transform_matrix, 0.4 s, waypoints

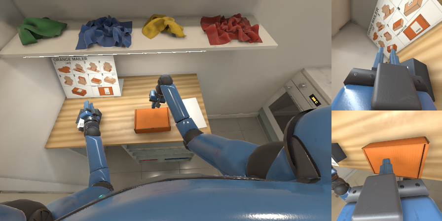R 579 -36 140, 4 34 -94, -12 -93 -34, 0. L 661 358 162, 98 21 -6, 2 -36 -93, 21. Base. Camera 97 -14 854, 51 -11 -85, -21 -98 0
right matrix: 0.991 -0.124 0.042 0.579 -0.131 -0.931 0.341 -0.036 -0.003 -0.343 -0.939 0.140; gripper: 0.000
left matrix: 0.214 0.016 0.977 0.661 -0.910 -0.360 0.205 0.358 0.355 -0.933 -0.062 0.162; gripper: 0.021
base: 0.000 0.000 0.000

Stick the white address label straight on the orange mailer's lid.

right matrix: 0.991 -0.124 0.042 0.579 -0.131 -0.931 0.340 -0.037 -0.003 -0.343 -0.939 0.140
left matrix: 0.077 0.106 0.991 0.565 -0.984 -0.151 0.092 0.400 0.160 -0.983 0.092 0.161
